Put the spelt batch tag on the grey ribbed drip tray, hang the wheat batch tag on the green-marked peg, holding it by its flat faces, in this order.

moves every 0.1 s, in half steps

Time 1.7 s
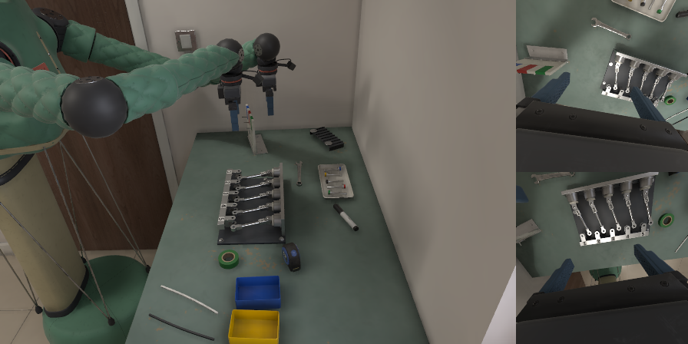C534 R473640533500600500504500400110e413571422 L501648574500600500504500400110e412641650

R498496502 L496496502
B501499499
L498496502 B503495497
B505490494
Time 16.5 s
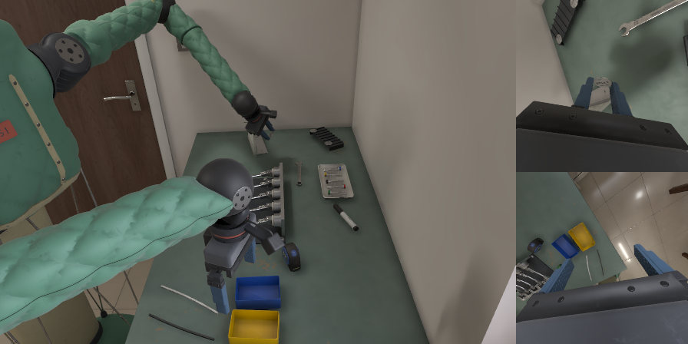C534 R483640367500600500464500407110e384572288 L502689598538583540449555434031e400569642

L580524529507514535500
L580524534508514537500
L581522539508514537500
L578522541509514536500
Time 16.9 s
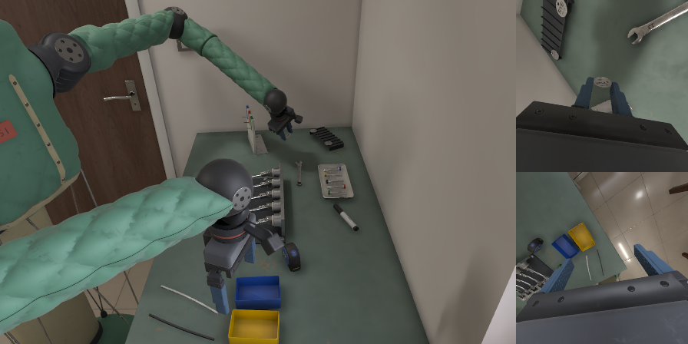C534 R483640367500600500464500407110e384572288 L520695605518589541430542442031e411583638

L576520545508514533500
L576518548510514534500
L573514553509514536500e581582441
L572514552509514536500
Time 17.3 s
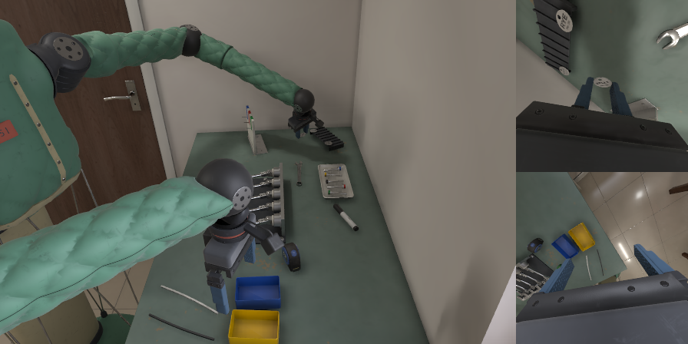C534 R483640367500600500464500407110e383572288 L536700616499589545416524451031e423598630

L571510554508514533500
L563510551510514529500
L555504549508512526500
L544502540508510521500
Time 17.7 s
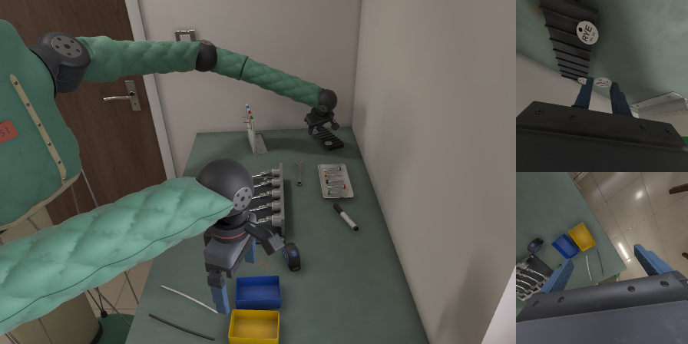C534 R483640367500600500464500407110e383572288 L549703626485586549409507460031e437609617

L533498531507508516500
L523498523506506513500
L513496517505504508500
L507496509
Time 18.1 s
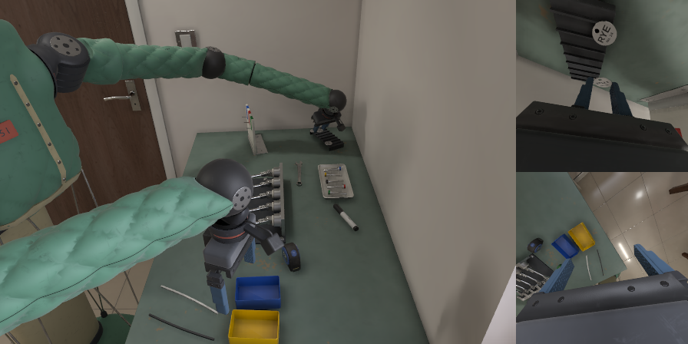C534 R483640367500600500464500407110e383572288 L554703630479583552407500463031e445614609

L501496503502500501500
hold
hold
L497494501
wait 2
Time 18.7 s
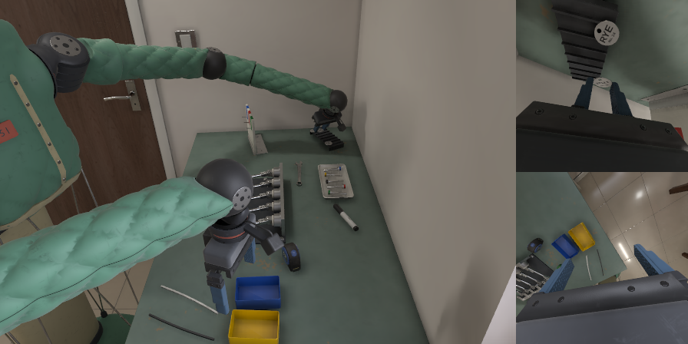C534 R483640367500600500464500407110e383572288 L554703630479582553407500463031e445614608

hold
L496494500
hold
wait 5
L502498501
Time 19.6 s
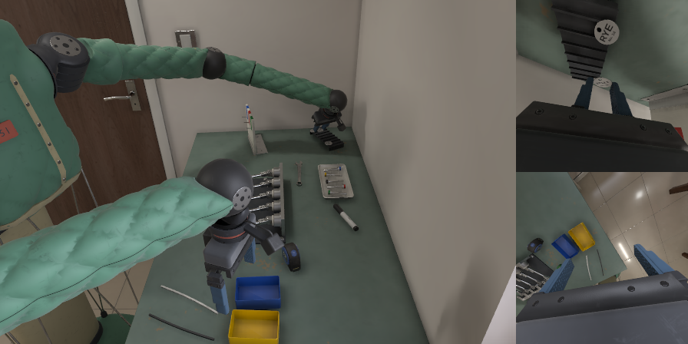C534 R483640367500600500464500407110e383572288 L554703631479582553407500463031e445614609

L506504506
L516516512
L524524519501498498500
L523526516
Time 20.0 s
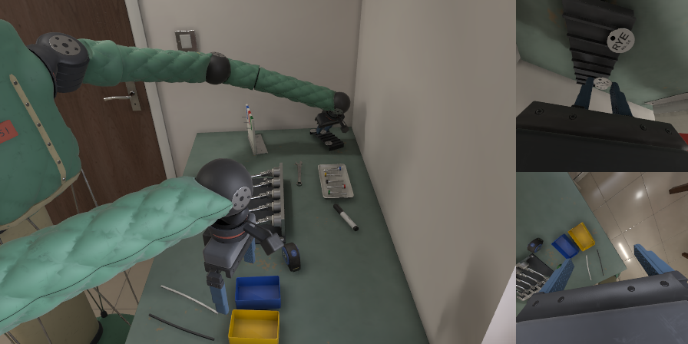C534 R483640367500600500464500407110e383572288 L559708634478582552408500462031e449617603

L515520514503498499500
L507516509
L502514501
L496508500
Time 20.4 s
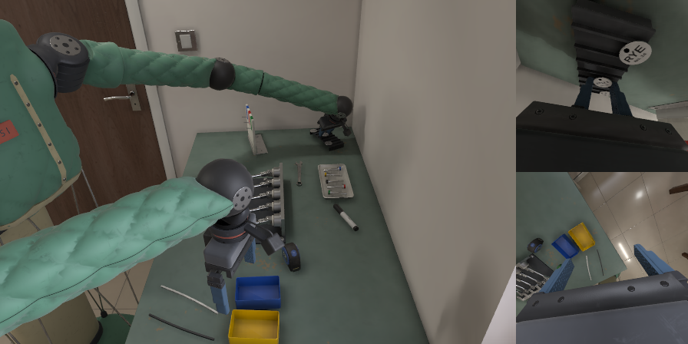C534 R483640367500600500464500407110e383572288 L561712635478582553408500461031e453621597

L495506497
hold
hold
hold
hold
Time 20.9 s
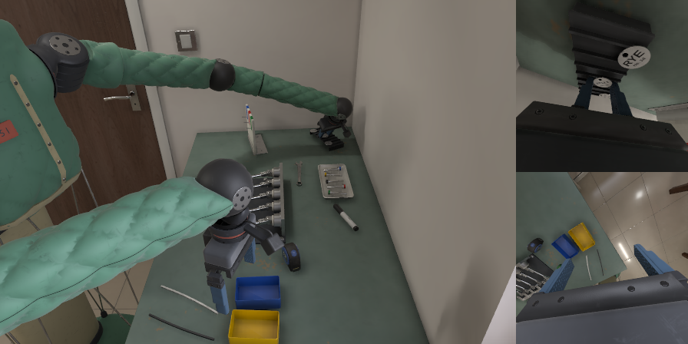C534 R483640367500600500464500407110e383572288 L561713635478582553408500462031e453621597

L496494500500500500521
hold
hold
hold
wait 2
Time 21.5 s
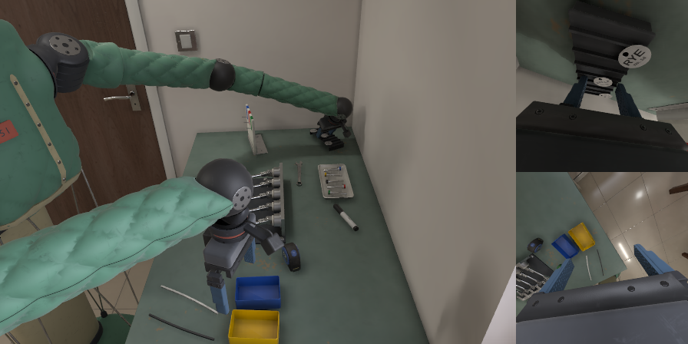C534 R483640367500600500464500407110e383572288 L560713635478582553408500462052e453621597

L497490498
L498484499
L497478501498500496500
L496476500498502492500
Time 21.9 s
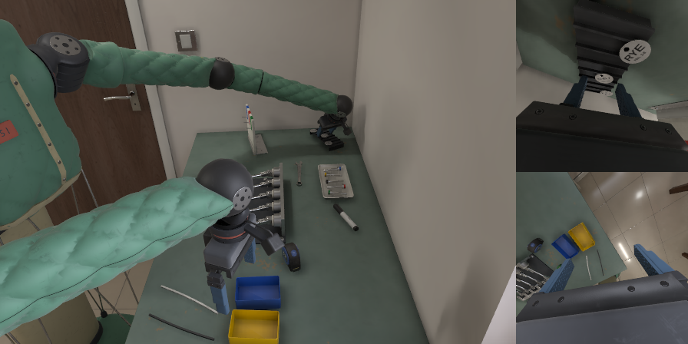C534 R483640367500600500464500407110e383572288 L561710635479583552408501462052e453620598

L489476503499504483500
L485480502497508473500
L478480506495510465500e444468571
L475484506495510462492
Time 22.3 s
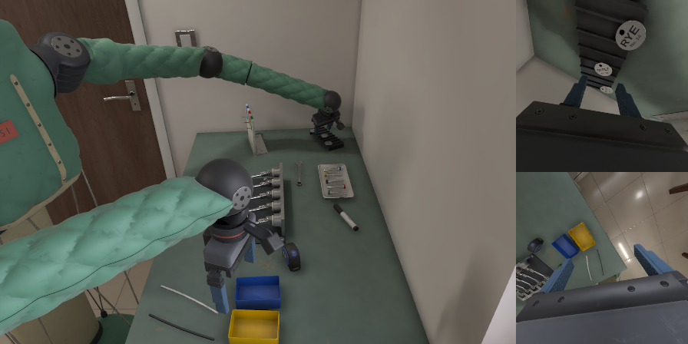C534 R483640367500600500464500407110e383572288 L558707636499586552407518467052e441614612

L474486508494510459500
L476488509494512459500
L476490509494512459500
L476492509493510461500
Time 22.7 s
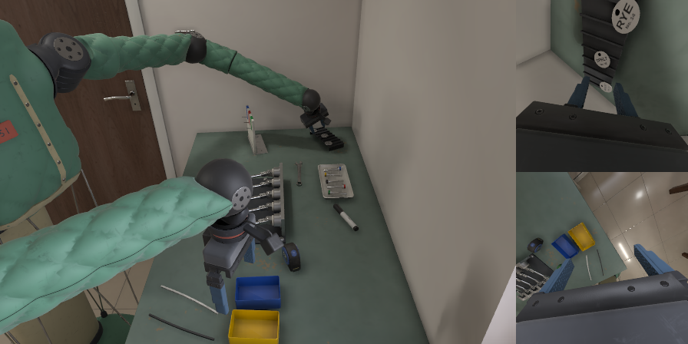C534 R483640367500600500464500407110e383572288 L553706638527584548414543473044e427604626

L475494511494510459500
L476494514494512459500
L476496513496512460500
L476496513495510462500
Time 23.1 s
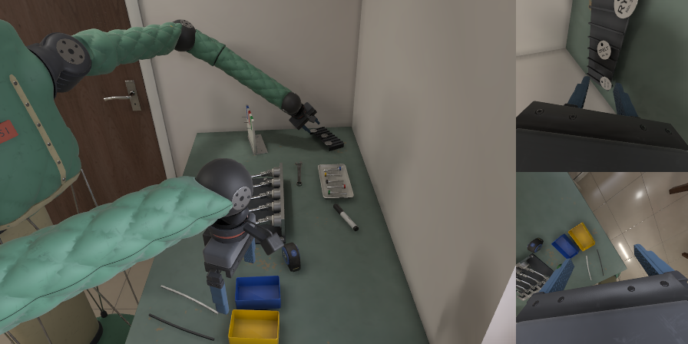C534 R483640367500600500464500407110e383572288 L549706641553574542427565477044e416594634

L477500512495510462500
L478502513495510465500
L483508509495510469500
L489506507497508473500
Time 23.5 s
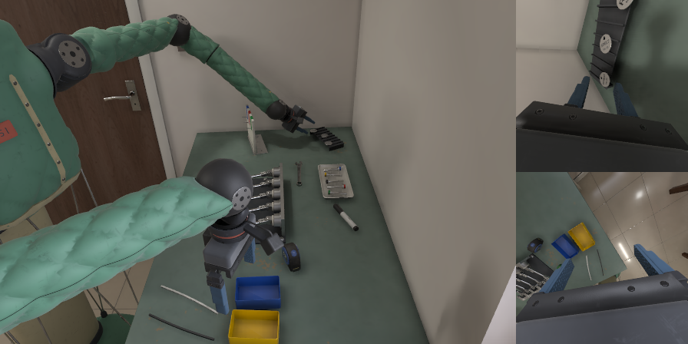C534 R483640367500600500464500407110e383572288 L546707643571561536443579479044e412589637

L492506505499506478500
L495504504499506483500
L496500502497504489500
L497498501
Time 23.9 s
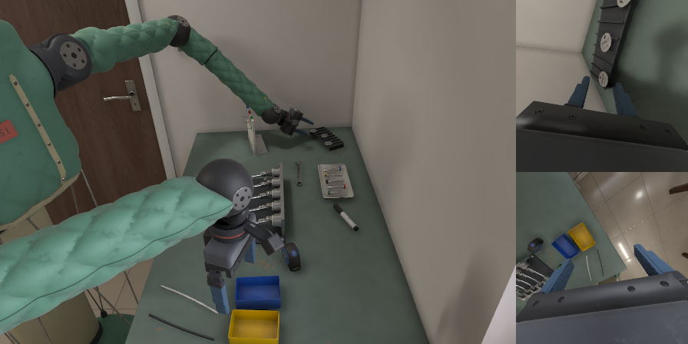C534 R483640367500600500464500407110e383572288 L545709644578553532451585480044e411590637

L498496499
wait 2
L499496502
L502498504501500498500
L507500509
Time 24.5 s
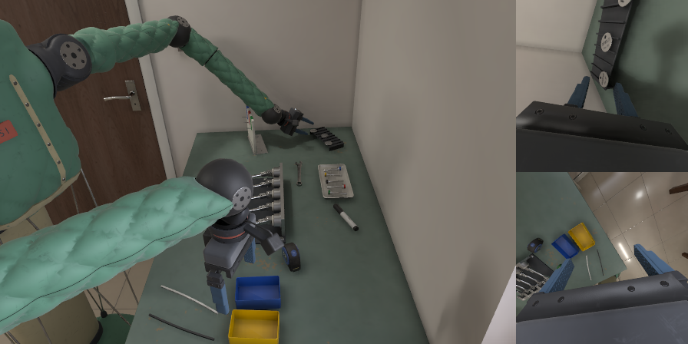C534 R483640367500600500464500407110e383572288 L546709644578553532451585480044e411591637

L510502511
L513500510
L512498507
L509496505
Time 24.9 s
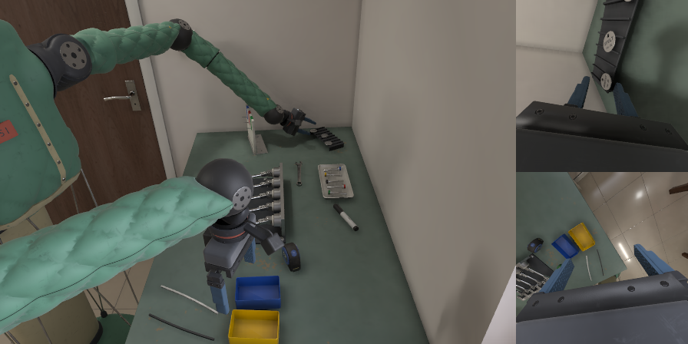C534 R483640367500600500464500407110e383572288 L549710646578553533451585480044e413594636

L503494502
L500494500
hold
hold
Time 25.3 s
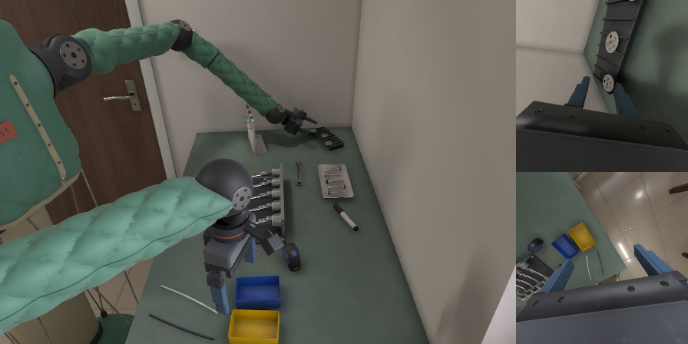C534 R483640367500600500464500407110e383572288 L550710647578553533451585480044e413594636

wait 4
L496496500500500500460
L496496500500500500460
L497496498500500500460
L498494499500500500471
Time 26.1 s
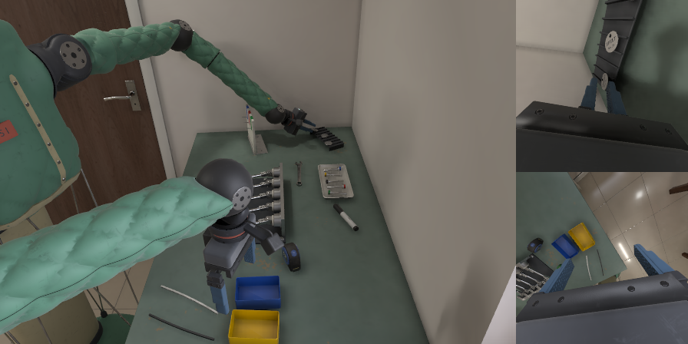C534 R483640367500600500464500407110e383572288 L550710647578553533451585480008e413594636

hold
hold
L496496500
hold
hold
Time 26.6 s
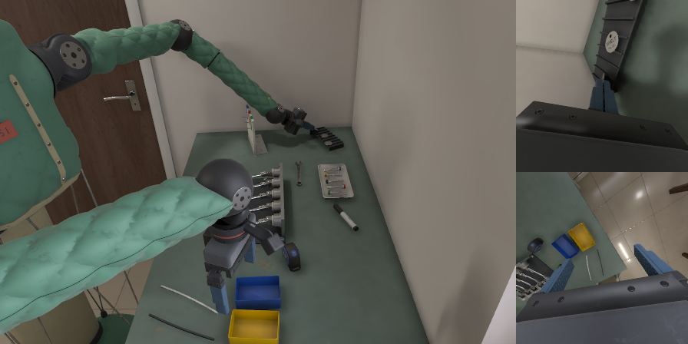C534 R483640367500600500464500407110e383572288 L550710647578553532451585480001e413594636

hold
L497490498
L497480498
L496462495502498504500
L492442493505498508500
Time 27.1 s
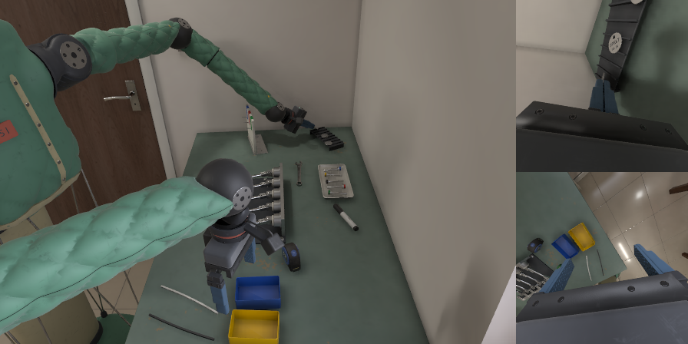C534 R483640367500600500464500407110e383572288 L550707647578554533450584480001e412591637

L484420484506496513500
L476406479508494518500
L460402469508494521500
L444408465510494522500
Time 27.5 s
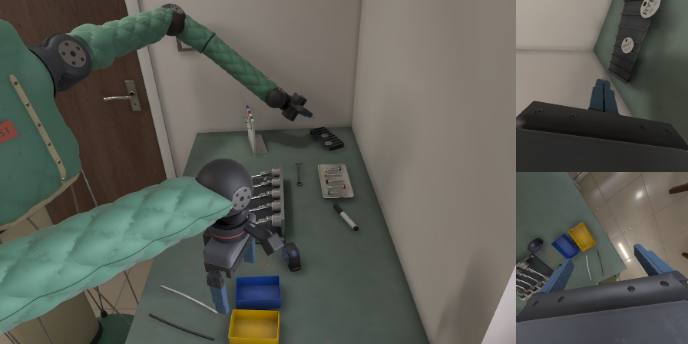C534 R483640367500600500464500407110e383572288 L545689642570560539441579482001e407578640

L427418462511494525500
L416426457511494525500
L408438455511494525500e467454508
L404446454509494524500e471462506
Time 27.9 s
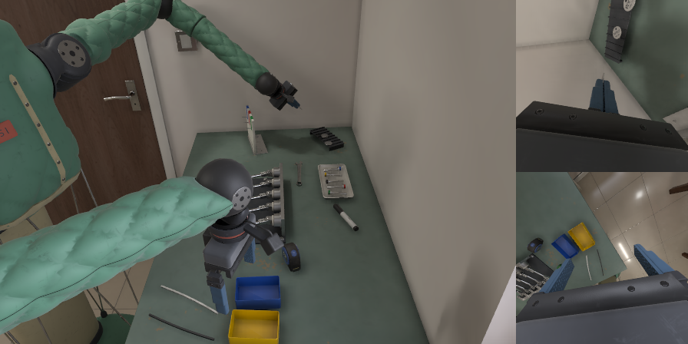C534 R483640367500600500464500407110e384572288 L529675634557568547429569485001e399563642

L399456454509492524500e477462503
L392462455511492525500
L392472455511492525500
L389478455511492525500
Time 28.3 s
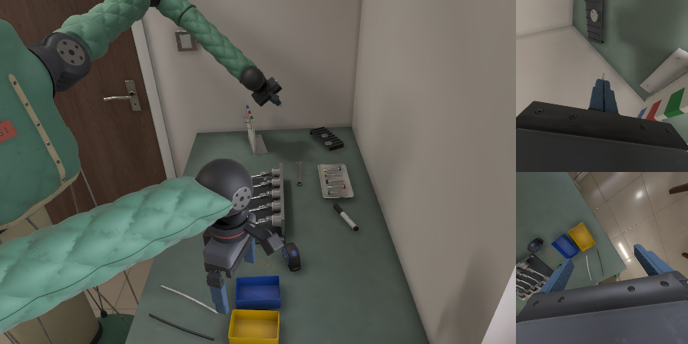C534 R483640367500600500464500407110e384572288 L508667625543573554419558486001e393552642

L387486456511494525500
L387490456511494525500
L384498457512492526500
L389506460512492523500
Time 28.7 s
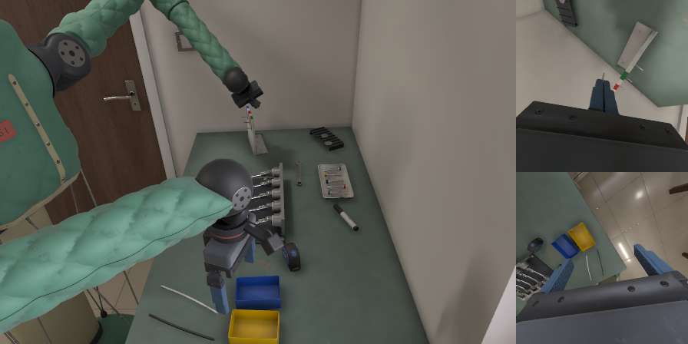C534 R483640367500600500464500407110e384572288 L485665616527574561411544486001e390545641

L388520461511492525500
L397534467511492525500
L420554478512492523500
L453564493509494520500
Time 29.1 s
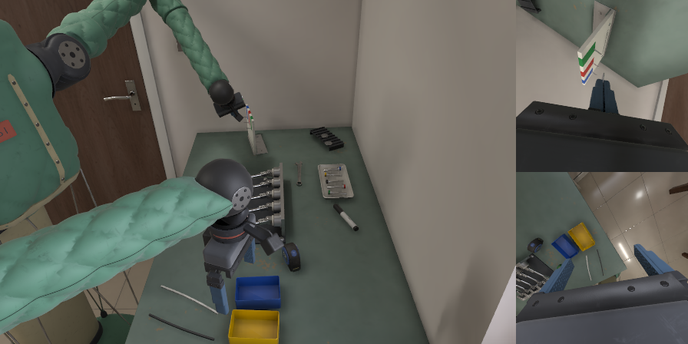C534 R483640367500600500464500407110e384572288 L465672610512572568406530485001e394548641

L490562508508494518500
L514550515505496515500
L522536513506496510500
L522520511504498505500
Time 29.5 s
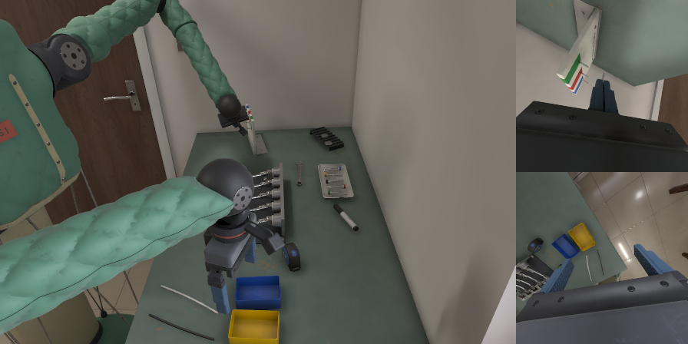C534 R483640367500600500464500407110e384572288 L467684612502570571404520483001e400560641

L520508505
L519502504
L513500501
L509500501
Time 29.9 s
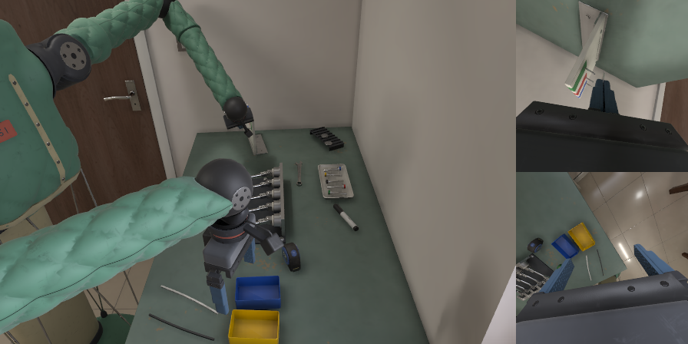C534 R483640367500600500464500407110e384572288 L471686613501569572403519483001e402564641

hold
hold
hold
hold
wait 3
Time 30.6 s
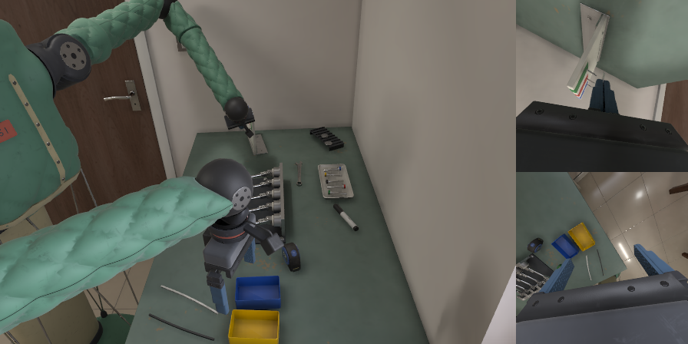C534 R483640367500600500464500407110e384572288 L471686613501570572403519483001e402564641

hold
hold
L498498499
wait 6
L502496501
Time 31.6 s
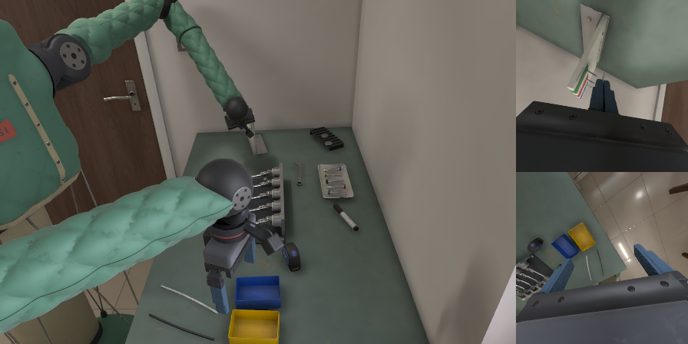C534 R483640367500600500464500407110e384572288 L472686613501570572403519483001e402565641

L504496500
L509498501
L509498501
L508498502
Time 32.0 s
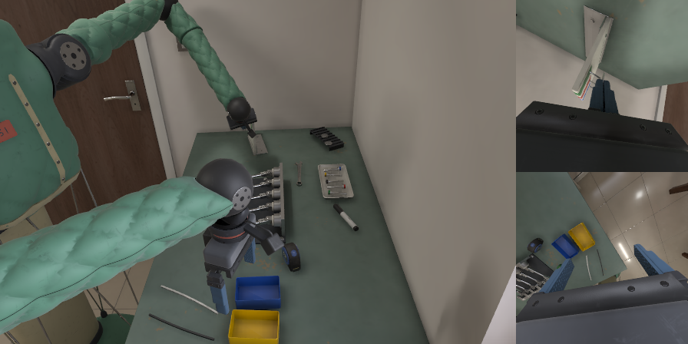C534 R483640367500600500464500407110e384572288 L474686614501570572403519483001e403566641

L506498501
L504498500
L503498499
hold
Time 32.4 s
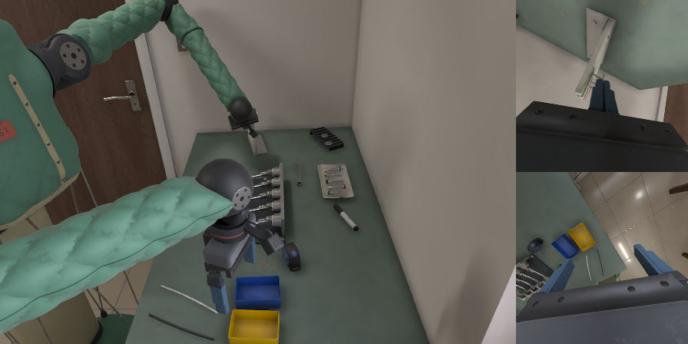C534 R483640367500600500464500407110e384572288 L475687614501570572403519483001e403567641

L500496500
hold
hold
L500498500
L503498499
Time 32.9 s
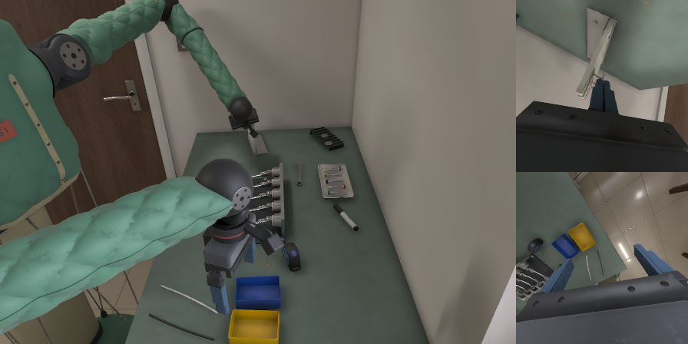C534 R483640367500600500464500407110e384572288 L476687614501569572403519483001e403567641

L504498500
L504498500
hold
hold
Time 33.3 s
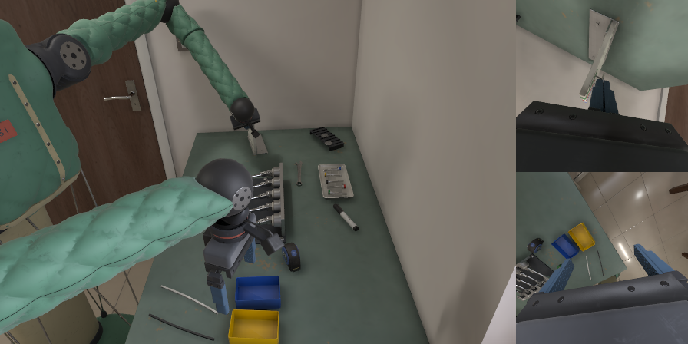C534 R483640367500600500464500407110e384572288 L477687615501570572403519483001e404568641

hold
L497496498500500500510
L498496499500500500507
hold
hold
